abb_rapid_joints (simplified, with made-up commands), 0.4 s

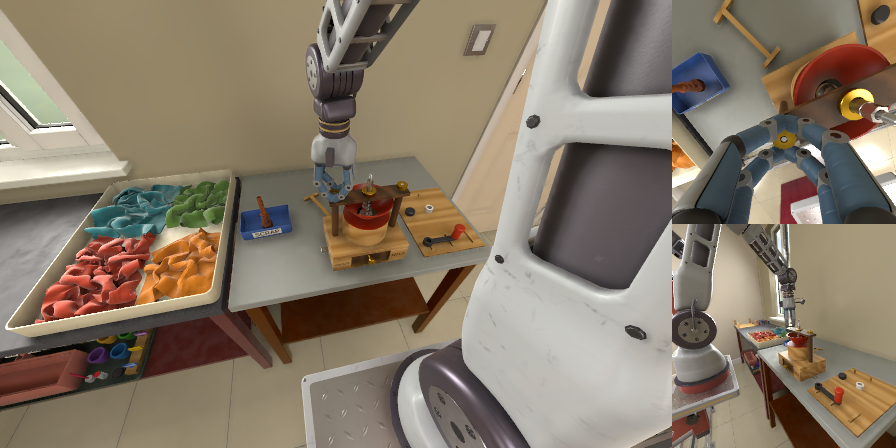R joints -11 13 118 0 49 125, 730 86 229, 0 0 -100, -40 -92 0, 0, tips 20 -2 145, 18 4 145, -18 3 145, -18 -3 145. Torso joints 372. Camera 303 174 583, 67 -14 -73, -21 -98 0
MoveAbsJ [-11.3,12.7,118.3,-0.1,49.0,124.8], v10, fine, tool0;
g_MoveTo 0.0;
Set_thumb [19.6,-2.0,145.5];
Set_index [18.4,4.4,145.3];
Set_middle [-18.4,3.1,144.8];
Set_ring [-18.4,-2.5,145.3];
Set_torso [371.8];

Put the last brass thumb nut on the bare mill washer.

MoveAbsJ [-11.3,12.8,118.3,-0.1,48.9,168.9], v10, fine, tool0;
Set_thumb [18.9,9.0,139.9];
Set_index [18.4,-12.6,136.4];
Set_middle [-18.4,-12.0,137.0];
Set_ring [-18.4,13.7,136.3];
